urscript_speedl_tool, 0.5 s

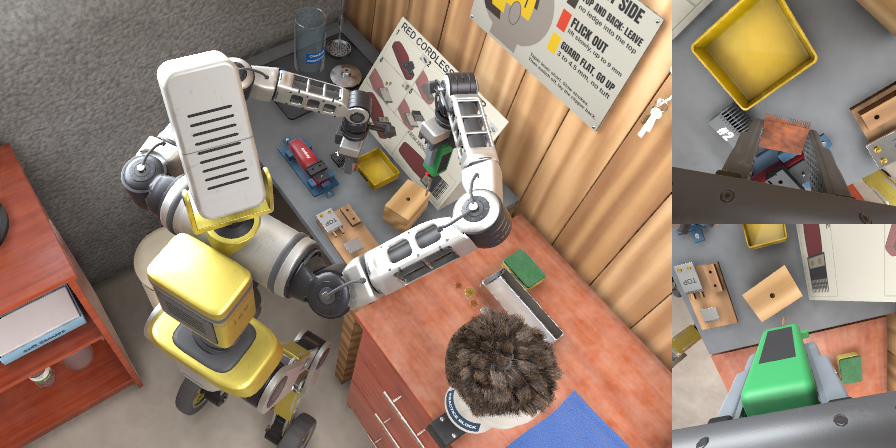R 288 1103 874, 0 100 0, 84 0 54, 42. L 110 1310 1004, 0 100 0, -27 -1 -96, 41. Base. Camera 1383, 5 85 53, 100 -5 0

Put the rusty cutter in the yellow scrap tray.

speedl(in_tool([0.000, 0.000, 0.000, 0.00, 0.00, 0.00]), a=5) # right
rq_move(181) # right
speedl(in_tool([0.099, -0.064, 0.012, 0.00, 0.00, -1.11]), a=5) # left
rq_move(181) # left
set_base([0.000, 0.000, 0.000])
